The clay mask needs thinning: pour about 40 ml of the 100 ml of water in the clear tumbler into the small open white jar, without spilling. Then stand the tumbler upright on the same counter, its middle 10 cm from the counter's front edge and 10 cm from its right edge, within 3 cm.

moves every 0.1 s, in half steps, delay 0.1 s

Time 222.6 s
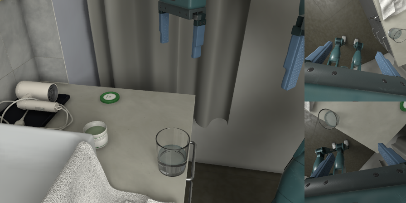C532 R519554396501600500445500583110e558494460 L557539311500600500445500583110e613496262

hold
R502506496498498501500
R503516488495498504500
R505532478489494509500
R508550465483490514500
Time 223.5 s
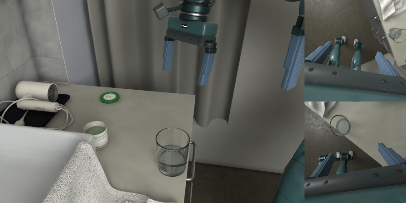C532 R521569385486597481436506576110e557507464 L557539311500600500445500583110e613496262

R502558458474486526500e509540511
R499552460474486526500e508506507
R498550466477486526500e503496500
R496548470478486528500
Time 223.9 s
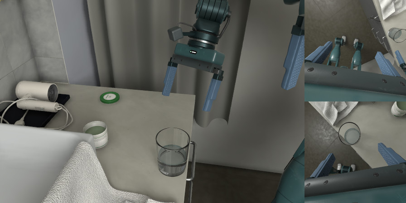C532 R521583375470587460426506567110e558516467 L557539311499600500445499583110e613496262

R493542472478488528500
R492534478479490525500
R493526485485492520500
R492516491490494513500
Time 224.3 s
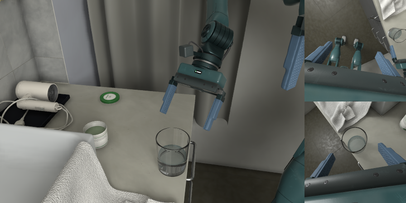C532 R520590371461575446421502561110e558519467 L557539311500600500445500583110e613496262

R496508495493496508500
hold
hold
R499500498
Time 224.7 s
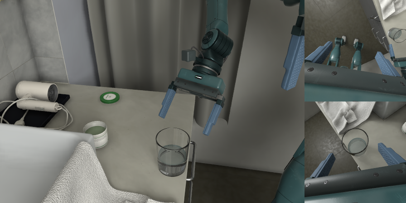C532 R520592370458571443419500559110e558520468 L557539311499600500445500583110e613496262

R493508495
R488520489
R481538479
R476552470
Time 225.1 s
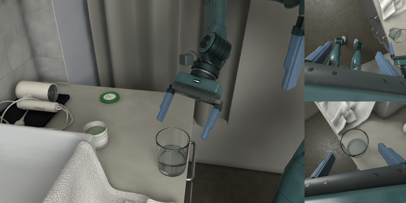C532 R518595368458571443419500559110e558525467 L557539311499600500445500583110e613496262

R472558466
R472558466501502502487
R479546473
R488528482
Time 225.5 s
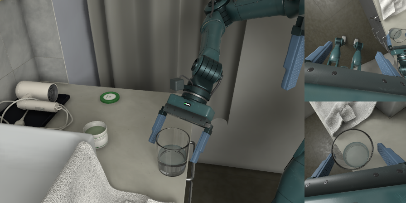C532 R513608360458571443420500559098e558551461 L557539311500600500445500583110e613496262

R494512492
hold
hold
R500500500500500500467
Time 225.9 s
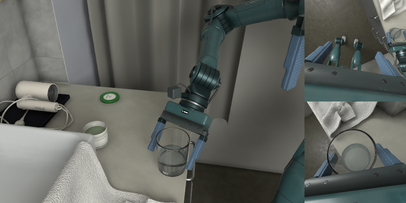C532 R512610359458571443420500559097e558553460 L557539311499600500445500583110e613496262

hold
hold
hold
hold
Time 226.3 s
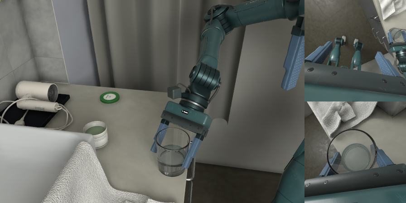C532 R512610359458571443420500559076e558553460 L557539311500600500445500583110e613496262

hold
hold
hold
R498490501
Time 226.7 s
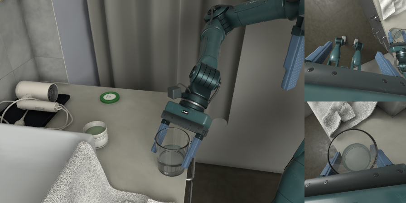C532 R512610359458571443420500559076e558553460 L557539311500600500445500583110e613496262

R495482504
R487472513501504502500
R478470523507510502500
R465470536514518504500
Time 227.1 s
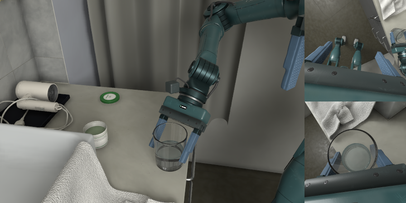C532 R509605362456572447422498562076e557550461 L557539311500600500445500583110e613496262

R455472546519522505500
R450478553522524505500
R447484555524524504500
R445488557524524504500
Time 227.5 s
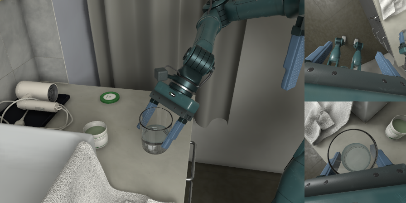C532 R500601371447577464432486572076e556547461 L557539311500600500445500583110e613496262

R445488559522524502500
R445490559524524501500
R444490561524524498500
R442492562524524498500
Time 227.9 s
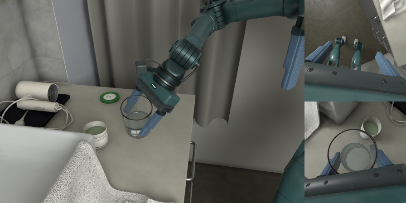C532 R488599384442580488445472579076e553548459 L557539311500600500445500583110e613496262

R442490565523524500500
R442492565523524497500
R442492565522522495500
R448492557519520495500
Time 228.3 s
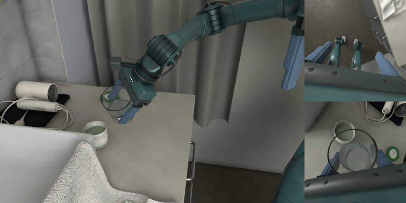C532 R476598397444582512458459581076e550550454 L557539311499600500445500583110e613496262

R456490548516516497500
R469492532512510498500e487496484
R482494519506506498500e491490492
R493496508e495492497
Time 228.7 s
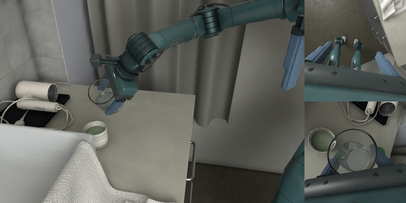C532 R467597406448581526465452581076e546551449 L557539311500600500445500583110e613496262

R500496503501502502500e498496501
hold
hold
hold
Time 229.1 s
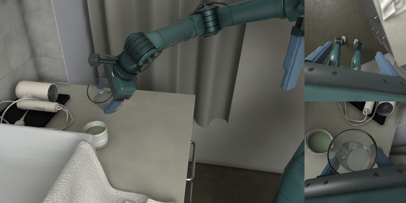C532 R467597407448581527467451581076e545550448 L557539311500600500445500583110e613496262

hold
hold
hold
R502504499507500497500
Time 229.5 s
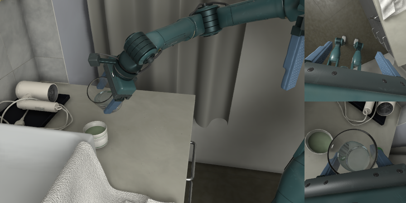C532 R467596407448581527467451581076e545550448 L557539311500600500445500583110e613496262

R500510497515500493500e488504479
R501520494524500491500e481506467
R501524494529500492500e475502459
R502524496532500489500e474506452
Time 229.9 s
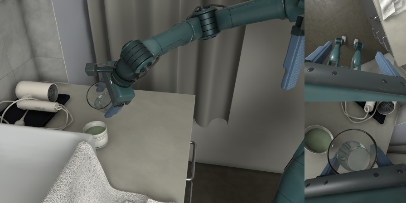C532 R467600406452579537464443574076e543551444 L557539311500600500445500583110e613496262

R500516497534500488500e474502449
R503506497537500488500e474496449
R502496499537500488500e474486452
R502488499534500488500
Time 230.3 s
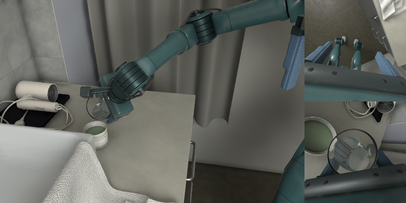C532 R467603406458570557458429557076e538551434 L557539311500600500445500583110e613496262

R500486497531500488500e481490454
R500488497524500491500e483488463
R502490499515500496500e488486479
R500496500503500500500e495488497
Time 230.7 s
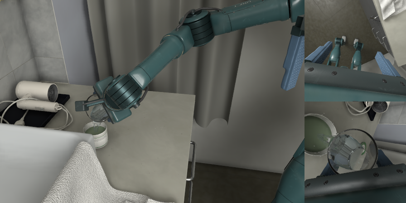C532 R467600406462560571453422541076e533548424 L557539311500600500445500583110e613496262

R500502500493500503500e499490508
R501508502479500506500e503484529
R503510503472500510500e505478542
R501510502468500511500e510478548
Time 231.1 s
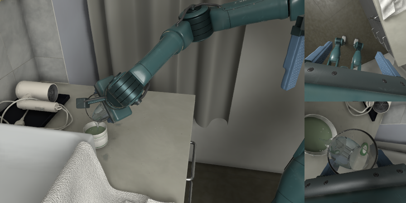C532 R467602406460565565456425548076e533546426 L557539311500600500445500583110e613496262

R502506499466500512500
R502496499463500512500
R501484502464500513500
R501472504464500513500
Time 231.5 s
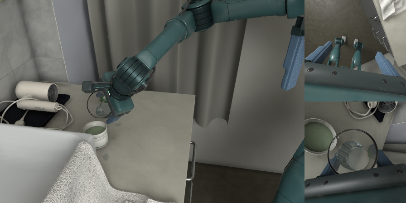C532 R467602406453577544463438569076e537541440 L557539311500600500445500583110e613496262

R502468506466500512500
R502472506468500511500
R504480505469500509500
R503488503476500509500
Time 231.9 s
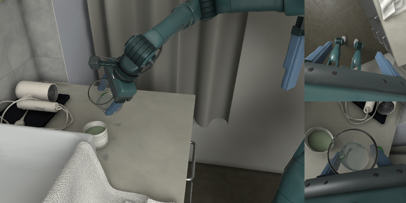C532 R467597407447581524467454582076e543536451 L557539311500600500445500583110e613496262

R501492502484500505500
hold
R501498502498500501500
hold
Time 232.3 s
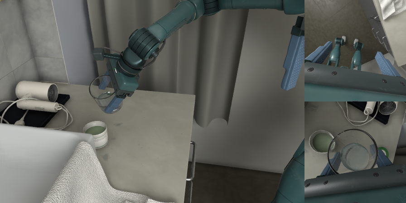C532 R467596407445582518468460586076e545535454 L557539311500600500445500583110e613496262

hold
hold
R508500504498500501500
R519504511494498502500
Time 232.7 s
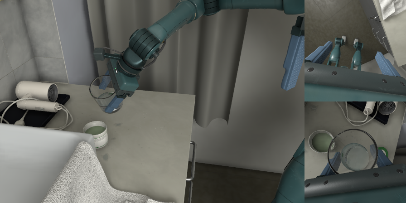C532 R468596408445581518468460586076e546535455 L557539311500600500445500583110e613496262

R538506521488496504500
R554508529479496506500
R571510538473494508500
R583510543469492509500
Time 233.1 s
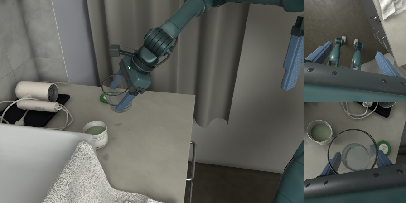C532 R476598412441581507467468589076e552530462 L557539311500600500445500583110e613496262

R588508545465492510500
R585510542466492509500
R566512531474494506500
R545512521483496501500
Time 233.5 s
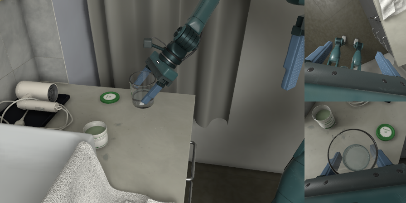C532 R494601422436575485464488592076e569515474 L557539311500600500445500583110e613496262

R528508516488498502500e535500515
R527508517490498503500e543520519
R528508516488496504500e554530523
R530516515490496503500e555542520
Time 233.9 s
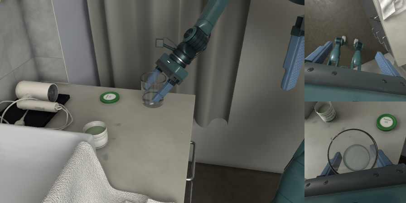C532 R500603426435572476462496592076e578514478 L557539311500600500445500583110e613496262

R531528516493498501500e552548517
R526534513497498500500e541546513
R515526506
R506514501
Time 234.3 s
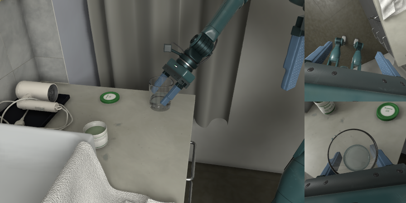C532 R506609429435571472460500592076e588523481 L557539311500600500445500583110e613496262

hold
R503506503
hold
hold
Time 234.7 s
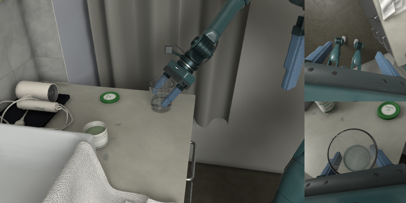C532 R506609428435570472459499591076e589525481 L557539311499600500445499583110e613496262

R500500500500500500500
hold
hold
hold
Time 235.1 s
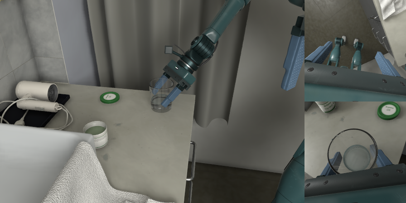C532 R506609428435570472459499591076e589525481 L557539311500600500445500583110e613496262

R500498500
hold
hold
hold
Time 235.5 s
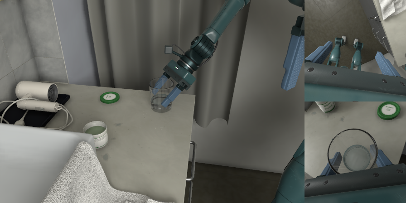C532 R506609428435571472459499591076e589525481 L557539311500600500445500583110e613496262

R500500500500500500516
R501502502
R503506503499500498500
hold
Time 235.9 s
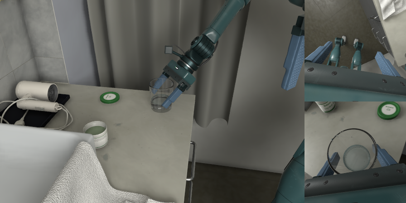C532 R506610429435571472459499591092e589525481 L557539311499600500445500583110e613496262

R501502502499500498518
R505496503e515504503
R515488506
R530474512
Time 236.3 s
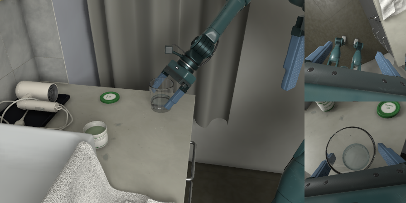C532 R508609429436571472460500591110e592525482 L557539311500600500445500583110e613497262

R542462517e565478507
R550450521e581472505
R554440523500500503500e574446497
R550442521e557426491
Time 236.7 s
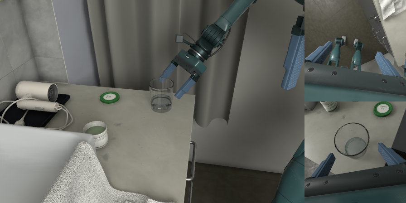C532 R516600433436571471460500592110e602521483 L557539311500600500445500583110e613496262

R539450517e544428488
R527464512e528448487
R516478507e515466490
R507490502e506484495
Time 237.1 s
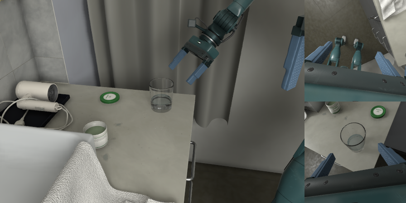C532 R525590437435570472460500592110e613505480 L557539311500600500445500583110e613496262

Re502496499
R500500500
hold
hold
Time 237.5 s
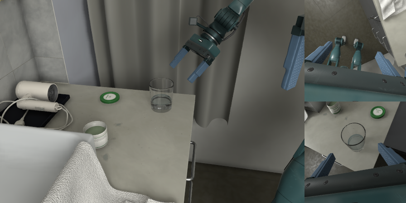C532 R525590436435570471460500592110e613505480 L557539311500600500445500583110e613497262

hold
hold
hold
hold
